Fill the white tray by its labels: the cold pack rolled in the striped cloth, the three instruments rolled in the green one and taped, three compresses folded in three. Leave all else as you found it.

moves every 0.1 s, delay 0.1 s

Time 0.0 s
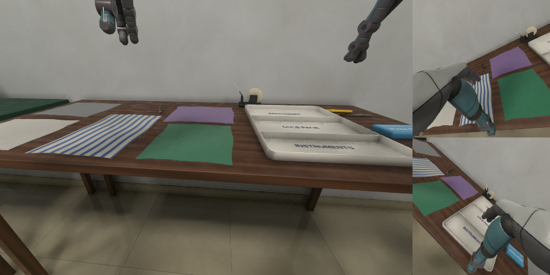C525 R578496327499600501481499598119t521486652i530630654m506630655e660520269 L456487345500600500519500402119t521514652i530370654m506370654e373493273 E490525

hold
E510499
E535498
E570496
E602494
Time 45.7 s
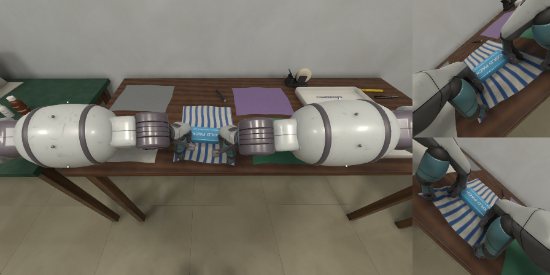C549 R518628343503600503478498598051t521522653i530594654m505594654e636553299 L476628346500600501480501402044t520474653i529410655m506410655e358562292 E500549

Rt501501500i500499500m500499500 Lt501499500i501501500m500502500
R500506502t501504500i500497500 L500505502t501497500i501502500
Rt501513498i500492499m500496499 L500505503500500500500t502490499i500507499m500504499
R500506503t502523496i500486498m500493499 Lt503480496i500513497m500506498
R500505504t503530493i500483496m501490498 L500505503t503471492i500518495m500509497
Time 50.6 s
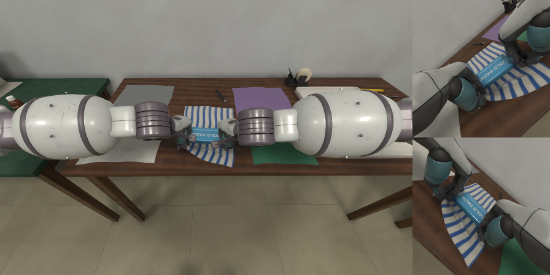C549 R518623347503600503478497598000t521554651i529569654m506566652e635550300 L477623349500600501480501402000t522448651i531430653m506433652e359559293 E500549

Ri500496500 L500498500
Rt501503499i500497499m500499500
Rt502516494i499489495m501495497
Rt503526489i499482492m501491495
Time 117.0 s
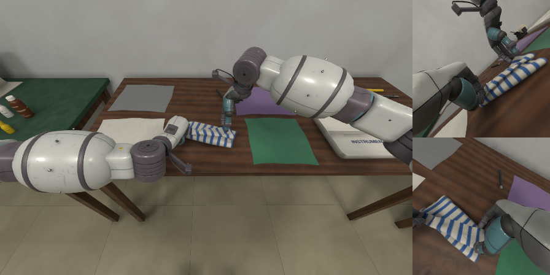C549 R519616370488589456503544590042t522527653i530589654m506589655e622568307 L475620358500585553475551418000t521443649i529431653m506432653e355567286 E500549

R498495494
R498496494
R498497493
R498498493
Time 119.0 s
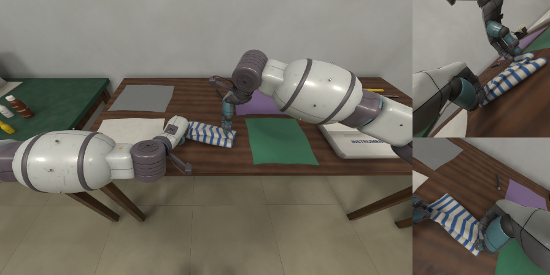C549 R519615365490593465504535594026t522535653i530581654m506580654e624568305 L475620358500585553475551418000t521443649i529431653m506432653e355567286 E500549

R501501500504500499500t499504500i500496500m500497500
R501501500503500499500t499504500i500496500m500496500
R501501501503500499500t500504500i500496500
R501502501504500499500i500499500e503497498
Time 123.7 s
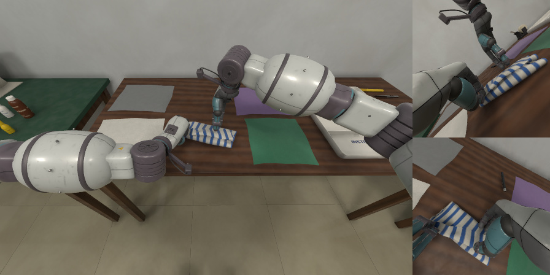C549 R509616371487589457509544589042t521527653i530589654m506589654e614569312 L475620358500585553475551418000t521443649i529431653m506432653e355567286 E500549

R498501495499500500500
R498502493
R498501492
R498501492
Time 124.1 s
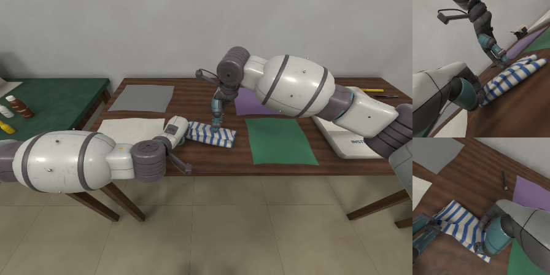C549 R508616368487589457509545589042t521527653i530589654m506589654e614569312 L475620358500585553475551418000t521443649i529431653m506432653e355567286 E500549

R497500491
R497500491
R497499491
R497499491
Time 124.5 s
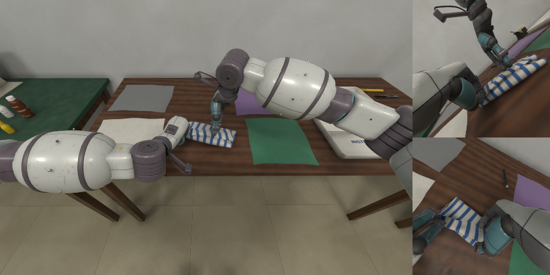C549 R507616365487589457509545589042t521527653i530589654m506589654e614570312 L475620358500585553475551418000t521443649i529431653m506432653e355567286 E500549

R497500491
R497500491
R497500491
R497499491
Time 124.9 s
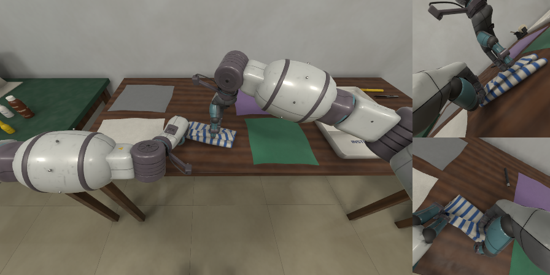C549 R506616361486589457509545589042t521527653i530589654m506589654e615570311 L475620358500585553475551418000t521443649i529431653m506432653e355567286 E500549

R497499492
R498500493e502497500
R498500494
R499499496
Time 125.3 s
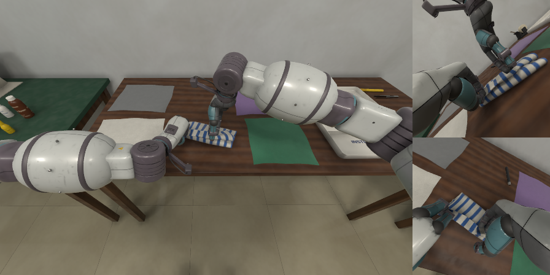C549 R505616358487589457509545589042t521527653i530589654m506589654e615570311 L475620358500585553475551418000t521443649i529431653m506432653e355567286 E500549

hold
R500500499
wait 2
R500500499501500500500
R500500497502500500500
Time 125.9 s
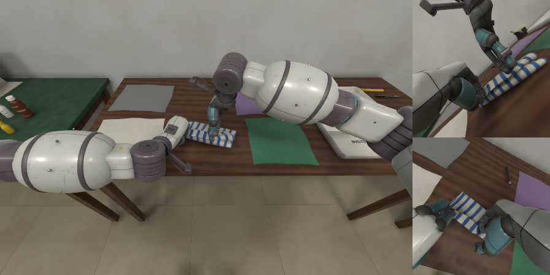C549 R505616357486589457509545589042t521527653i530589654m506589654e615570311 L475620358500585553475551418000t521443649i529431653m506432653e355567286 E500549

R499501493503499500500
R499501491504499499500
R499501490505499499500 L499501499
R499501491506499499500
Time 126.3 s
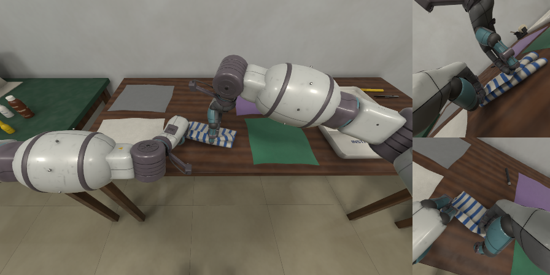C549 R505616355487591460509541591042t521527653i530589654m506589654e616570310 L475620358500585553475551418000t521443649i529431653m506432653e355567286 E500549

R499502490506498499500 L499501500
R499502490506498499500 L500501500
R499503490507498498500 L499502500
R499504490508499498500 L499502500
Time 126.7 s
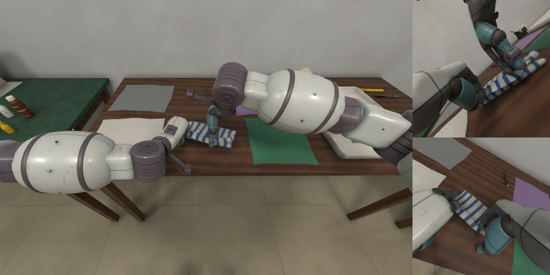C549 R504617351489594468507533594042t521527653i530589654m506589654e618571309 L474621358500585553475551418000t521443649i529431653m506432653e355567285 E500549

R499505490508499498500 L499502500
R499506491508498498500 L499503500
R500506491508498497500 L499503500
R500506491507498498500 L499503500
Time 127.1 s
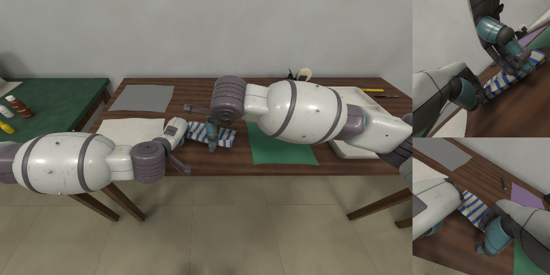C549 R504618348492597478506523597042t521527653i530589654m506589654e619572308 L474621357500585553475551418000t521443649i529431653m506432653e355568285 E500549

R500506491507498498500e502500498 L499503500
R500507492507498498500 L499504500
R500507492508498498500 L499504500
R500506492507499498500 L499505500
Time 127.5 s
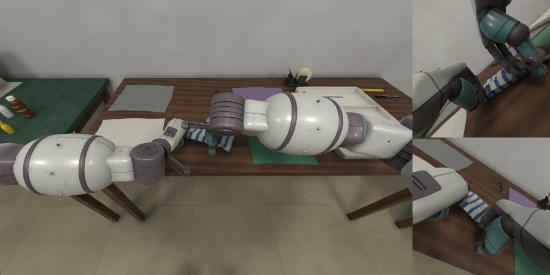C549 R504621345496599490504510599042t521527653i530589654m506589654e620573307 L473623358500585553475551418000t521443649i529431653m506432653e354569285 E500549

R499504492506499498500 L499504500
R498503491 L499504500
R498503491502500499500 L499504500t501510504i500497501m500497502
R499502492 L499504500t501507504i500501501m500500502
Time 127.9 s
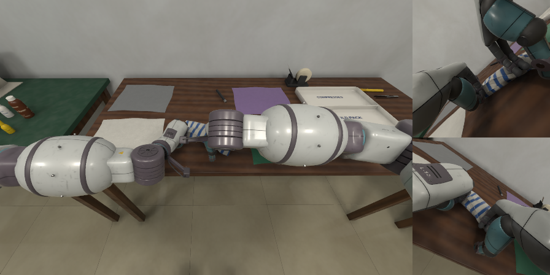C549 R504623342499600498502502600042t521527653i530589654m506589654e619575306 L473625358500585553475551418000t520443649i529431653m506433652e354569284 E500549

R499502493501500500500 L500503500m500501502
R499501495501500500500 L500502500t501500502i500503501m500503501
Lt500497500i500504500m500504500
Lt500496500i500505500m500505500
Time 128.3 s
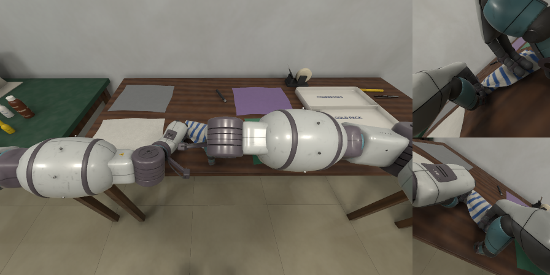C549 R504624339499600500502500600042t521527653i530589654m506589654e619576306 L473626358500585553475551418000t521450653i529432654m506433654e354570284 E500549

Lt500495500i500506500m500505500
Li500506499m500501500
Lt501488496i500509497m500503498
Lt502478491i499515494m500507496
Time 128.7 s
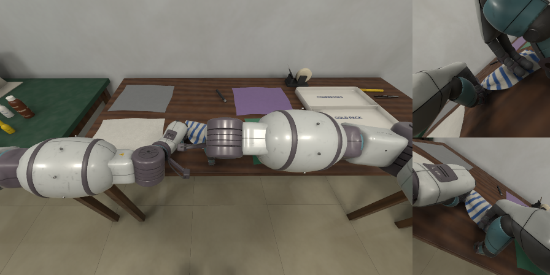C549 R504624339499600500503500600042t521527653i530589654m506589654e619576306 L473626358500585553475551418000t521449655i530434656m506438655e354570284 E500549

Lt503473488i499519492m500509495
Lt503474489
Lt504475490
Li498517493m501507497
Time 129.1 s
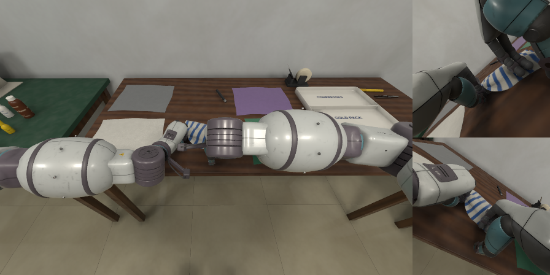C549 R504624339499600500503500600042t521527653i530589654m506589654e619576306 L473626358500585553475551418000t520446653i531436655m505440653e354570284 E500549

hold
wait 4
R500498499t501499500i500501500m500501500 L499499498t502479492i496515494m501505498
R499496498 L497498495t502482493i496513494m501504498
R499492496t500497500i500503500m500503500 L495496492t502488495i497509496m501500499
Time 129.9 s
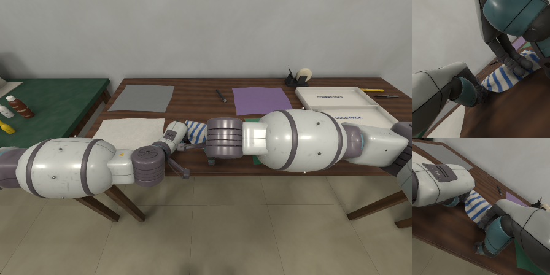C549 R504624338499600500503500600043t521526653i530590654m506590654e619576306 L472626357500585553475551418000t521445653i532436655m505441654e354570283 E500549

R499490496t500499500i500501500m500501500 L493495491t501495498i498506498m500499500
R499488497t500496500i500504500m500504500 L491493491499500500500t501504500i499498500m500493501
R499488499500501500500t500499500i500501500m500501500 L490492492498500500500t500502500i499501499m500496501
R499488501500502500500t500495500i500504500m500504500 L490491493496500500500t501505500i499498499m500493501
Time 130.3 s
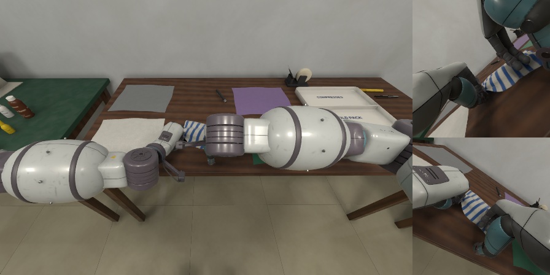C549 R503620337499600500503500600047t521525653i530592654m506592654e618575307 L470624354500585553475551418000t521447653i531435656m505439654e351569280 E500549

R500488504500503500500t500499500i500501500m500501500 L489491495495500500500t501501500i499500499m500499500
R500487506500503499500t500496500i500504500m500504500 L489490496495500500500t501504500i499497500m500496500
R500486508500503499500t500499500i500501500m500501500e495490507 L489489496495500500500t501501500i500498500m500499500e491483492
R499487509t500496500i500504500m500504500e497490506 L489488496494500500500t501505500i500495500m500495500
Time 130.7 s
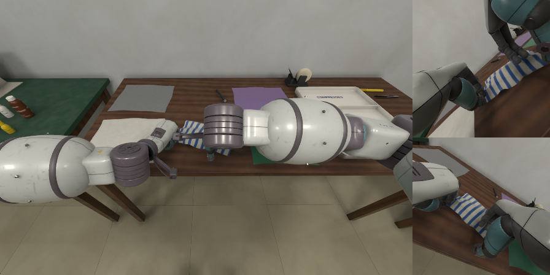C549 R503614339500600500507500600055t521521653i530596654m506596654e617573309 L465620351500588547475545414000t521452653i530433655m505433655e347564276 E500549

R500488510500502500500t500499500i500501500m500501500e497491505 L488488497494500500500t500501500i500499500m500499500
R500490510500503500500t500496500i500504500m500504500 L488489497494500500500t500504500i500496500m500496500
R500491511500503500500t500499500i500501500m500501500 L489488497494500500500t500501500i500499500m500499500
R500494511500503499500t500495500i500504500m500504500 L488489497494500500500t500505500i500495500m500495500
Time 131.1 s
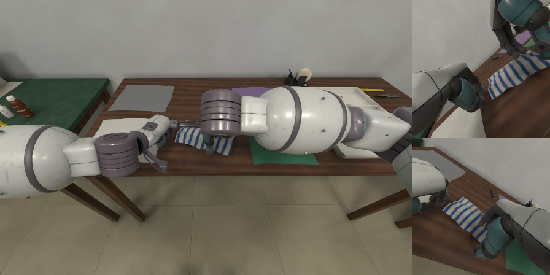C549 R503609343499600500510500599060t521518653i530599654m506599654e615570311 L460615349500592539475538411005t521455653i530429654m505429655e343557272 E500549

R500497511500503499500t500499500i500501500m500501500 L488489498494500500500t500501500i500499500m500499500
R500499512500503500500t500496500i500504500m500504500 L488490497494501501500t500504500i500496500m500496500
R500500512500503500500t501499500i499501500m500501500 L489490498494501501500t500501500i500499500m500499500
R500500512500504500500t501495500i499504500m500504500 L489490498494501500500t500505500i500495500m500495500
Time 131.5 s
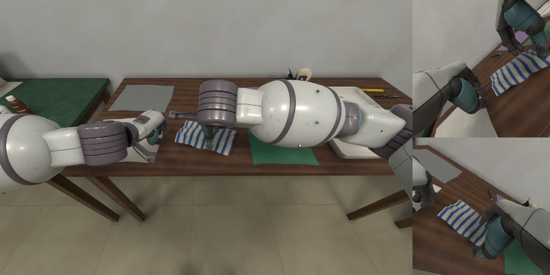C549 R503608348500600500515500599066t521515653i530602654m505602654e613569312 L455611348500595532474531408012t521458653i530426654m505426655e340552268 E500549

R500500514500504500500t500499500i500501500m500501500 L489489498495501500500t500501500i500499500m500499500
R500500515501504500500t500496500i500504500m500504500 L488490498494501500500t500504500i500496500m500496500
R500500515501504500500t500499500i500501500m500501500e496498503 L488490498494501500500t500501500i500499500m500499500
R500501515500504500500t500495500i500504500m500504500e495496504 L489490498494501500500t500505500i500495500m500495500
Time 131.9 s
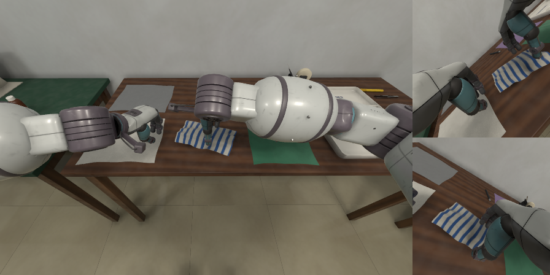C549 R503608353500600500520500598072t521512653i530605654m505605654e611569314 L451607347500597524473523406018t521461653i530423654m505422655e337548263 E500549

R499501517500504500500t500499500i500501500m500501500 L489490498494501500500t500501500i500499500m500499500
R499501517500504500500t500496500i500504500m500504500 L489491498494501500500t500504500i500496500m500496500
R500501518501503500500t500498500i500501500m500502500 L489490499494501500500t500501500i500499500m500499500e496488492
R500501517501503500500t500495500i500505500m500505500 L489491499495501501500t500505500i500496500m500496500
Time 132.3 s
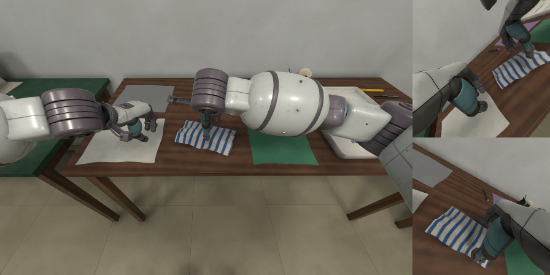C549 R503608360500600499526501597078t521509653i530608655m505608654e609569315 L446603345500599516472515405025t521464653i530419654m505419655e335544259 E500549

R500501516500503500500t500498500i500501500m500501500 L491491499495501500500t500501500i500499500m501499500
R500501513500503500500t500496500i500504500m500504500 L493494499496501500500t501504500i500496500m501496500
R500502510t500494500i500506500m500506500 L494496500497501500500t501505500i500495500m500495500
Rt500490500i500510500m500510500 L497498500i500495500m500495500
